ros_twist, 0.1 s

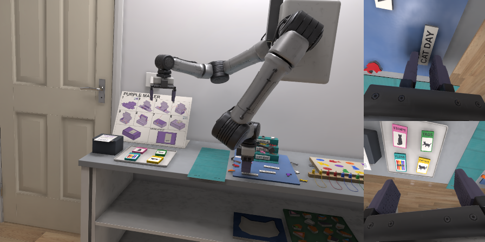R 560 -234 1045, 0 0 -100, -95 -32 0, 94. L 138 -73 794, -1 -1 -100, 2 100 -1, 23. Base. Camera 232 1318 1250, 14 -97 -19, -99 -16 7

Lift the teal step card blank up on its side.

right_twist: {linear: {x: 0.000, y: 0.000, z: 0.000}, angular: {x: 0.00, y: 0.00, z: 0.00}}
right_gripper: {position: 0.094}
left_twist: {linear: {x: 0.064, y: 0.036, z: 0.093}, angular: {x: -0.08, y: 0.43, z: 0.16}}
left_gripper: {position: 0.034}
cmd_vel: {linear: {x: 0.000, y: 0.000}, angular: {z: 0.00}}
